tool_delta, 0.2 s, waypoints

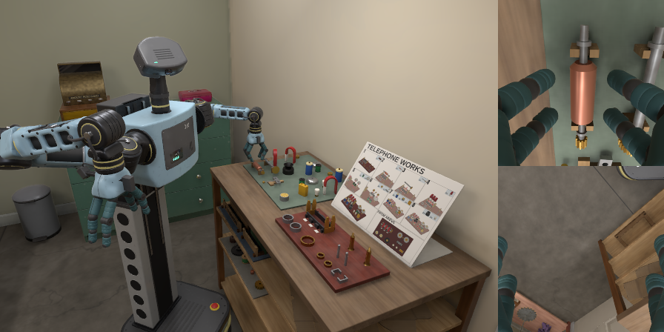R -293 423 634, 0 100 1, 37 -1 93, 112, tips 19 -66 131, 19 66 131, -19 66 131, -19 -66 131. L 28 657 1564, 0 100 -1, 94 0 35, 40, tips 19 28 131, 19 -28 131, -19 -28 131, -19 28 131. Base. Camera 735, 0 41 91, 100 1 0

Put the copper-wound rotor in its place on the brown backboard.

R500500500t500500500i500500500m500500500r500500500 L506501510500501501499t500500500i500500500m500500500r500501501 B500500500
